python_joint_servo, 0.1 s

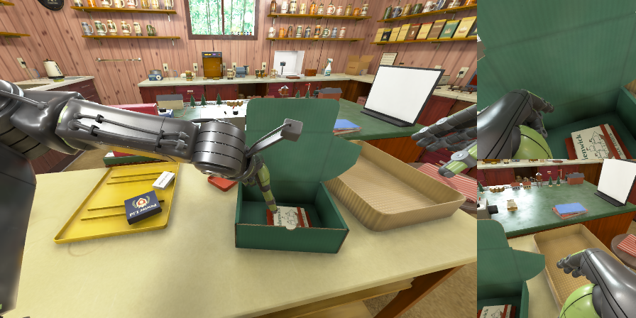R joints 93 65 -34 116 -89 100 -100, 403 -254 278, 17 54 -82, 95 -31 0, 96, tips 15 -12 123, 21 106 124, 4 106 125, -13 107 122, -28 104 102. L joints 123 31 -101 122 73 -68 118, 437 -4 130, 9 -43 -90, -98 -18 -1, 69, tips 15 10 123, 15 -103 125, 6 -43 74, -10 -41 66, -22 -39 59. Torso joints 242. Base. Head 10 32. Camera 110 13 414, 84 14 -52, 17 -99 0
right.servo_j([1.618, 1.132, -0.601, 2.027, -1.559, 1.752, -1.749])
right.gripper.move(0.096)
right.move_thumb(0.015, -0.012, 0.123)
right.move_index(0.021, 0.106, 0.124)
right.move_middle(0.004, 0.106, 0.125)
right.move_ring(-0.013, 0.107, 0.122)
right.move_little(-0.028, 0.104, 0.102)
left.servo_j([2.154, 0.540, -1.760, 2.133, 1.282, -1.178, 2.066])
left.gripper.move(0.069)
left.move_thumb(0.015, 0.010, 0.123)
left.move_index(0.015, -0.103, 0.125)
left.move_middle(0.006, -0.043, 0.074)
left.move_ring(-0.010, -0.041, 0.066)
left.move_little(-0.022, -0.039, 0.059)
torso.move(0.242)
base.move(0.000, 0.000, 0.000)
head.move(0.168, 0.551)

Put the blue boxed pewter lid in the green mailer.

right.servo_j([1.618, 1.134, -0.600, 2.027, -1.559, 1.752, -1.750])
left.servo_j([2.201, 0.682, -1.769, 2.231, 1.314, -1.229, 2.073])
left.move_thumb(0.015, 0.011, 0.123)
left.move_index(0.015, -0.105, 0.124)
left.move_ring(-0.010, -0.041, 0.065)
left.move_little(-0.021, -0.039, 0.059)
